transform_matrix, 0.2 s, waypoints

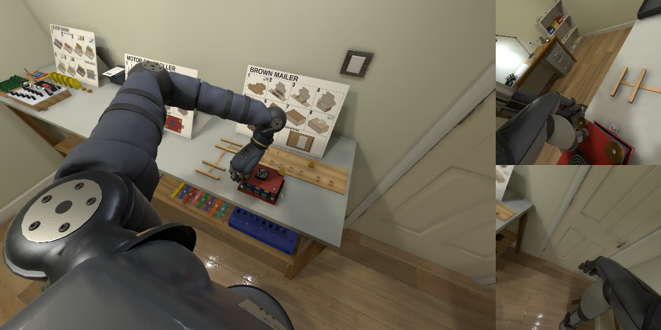R 357 -453 330, 0 0 -100, 100 0 0, 96, tips 15 -12 123, 21 106 124, 4 106 125, -13 107 122, -28 104 102. L 407 303 92, 3 -1 -100, 96 -28 3, 18, tips 17 -30 124, 25 -66 125, 5 -62 125, -10 -43 55, -22 -42 51. Base. Head 38 50. Camera 110 46 618, 50 40 -77, 62 -78 0
right matrix: -0.001 1.000 0.000 0.357 1.000 0.001 0.002 -0.453 0.002 0.000 -1.000 0.330; gripper: 0.096; thumb: 0.015 -0.012 0.123; index: 0.021 0.106 0.124; middle: 0.004 0.106 0.125; ring: -0.013 0.107 0.122; little: -0.028 0.104 0.102
left matrix: 0.283 0.959 0.027 0.407 0.959 -0.282 -0.014 0.303 -0.006 0.029 -1.000 0.092; gripper: 0.018; thumb: 0.017 -0.030 0.124; index: 0.025 -0.066 0.125; middle: 0.005 -0.062 0.125; ring: -0.010 -0.043 0.055; little: -0.022 -0.042 0.051
base: 0.000 0.000 0.000
head: 0.670 0.880

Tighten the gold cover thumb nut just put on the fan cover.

right matrix: 0.000 1.000 0.000 0.357 1.000 0.000 0.001 -0.452 0.001 0.000 -1.000 0.331
left matrix: 0.285 0.958 0.026 0.407 0.959 -0.285 -0.011 0.304 -0.003 0.028 -1.000 0.093; gripper: 0.025; thumb: 0.016 -0.026 0.124; index: 0.025 -0.071 0.125; middle: 0.005 -0.067 0.125; ring: -0.010 -0.043 0.056; little: -0.021 -0.041 0.051
head: 0.667 0.880
